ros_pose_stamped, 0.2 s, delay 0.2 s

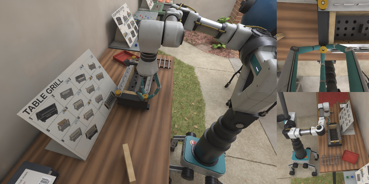R 471 148 996, 0 0 -100, -38 -92 0, 20, tips 0 -15 198, 15 9 199, -15 8 199. Base. Camera 362 583 1462, 22 -68 -70, -94 -34 3
pose: {position: {x: 0.4712, y: 0.1485, z: 0.9957}, orientation: {x: 0.981, y: -0.196, z: 0.000, w: 0.001}}
gripper: {position: 0.0200}
thumb: {thumb_x: 0.0000, thumb_y: -0.0151, thumb_z: 0.1979}
index: {index_x: 0.0147, index_y: 0.0085, index_z: 0.1989}
middle: {middle_x: -0.0151, middle_y: 0.0080, middle_z: 0.1992}
base: {forward: 0.0000, left: 0.0000, turn_left: 0.000}

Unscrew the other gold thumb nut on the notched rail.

pose: {position: {x: 0.4703, y: 0.1484, z: 0.9968}, orientation: {x: 0.982, y: -0.187, z: -0.003, w: 0.000}}
gripper: {position: 0.0179}
thumb: {thumb_x: 0.0000, thumb_y: -0.0161, thumb_z: 0.1979}
index: {index_x: 0.0152, index_y: 0.0086, index_z: 0.1995}
middle: {middle_x: -0.0157, middle_y: 0.0085, middle_z: 0.1997}
